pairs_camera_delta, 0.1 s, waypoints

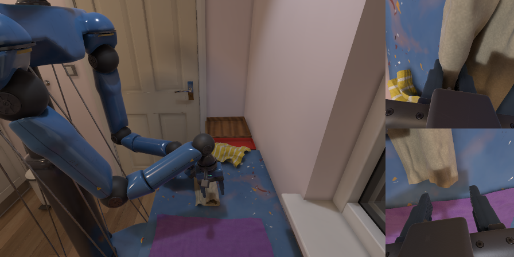R 78 244 779, 19 86 48, 98 -18 -7, 59. L 78 231 932, 69 62 37, -72 61 32, 23. Base. Camera 1504, -5 -87 -48

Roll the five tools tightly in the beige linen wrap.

R: position x=+4 y=+1 z=+9 rotation rx=-0.5 ry=-4.0 rz=+7.2 | L: position x=-15 y=-1 z=-1 rotation rx=+0.2 ry=+6.6 rz=-12.0 grip=-1 | base forward=+0 left=+0 turn_left=+0.0
